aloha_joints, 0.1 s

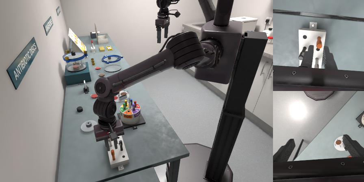R joints 147 19 -104 105 -84 53 171, 374 -37 394, 0 0 -100, 0 100 0, 110. L joints -6 114 -28 87 -57 26 45, 340 624 111, 0 -1 -100, 70 71 0, 21. Torso joints 790. Base. Camera -9 1006 695, 42 -74 -53, -88 -47 -4
[-0.103, 1.994, -0.490, 1.519, -0.987, 0.453, 0.789, 0.19, 2.568, 0.339, -1.815, 1.825, -1.462, 0.930, 2.989, 1.00, 0.790, 0.000, 0.000, 0.000]

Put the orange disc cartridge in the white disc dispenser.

[-0.149, 1.947, -0.473, 1.493, -0.961, 0.414, 0.782, 0.20, 2.568, 0.340, -1.815, 1.826, -1.462, 0.929, 2.989, 1.00, 0.790, 0.000, 0.000, 0.000]
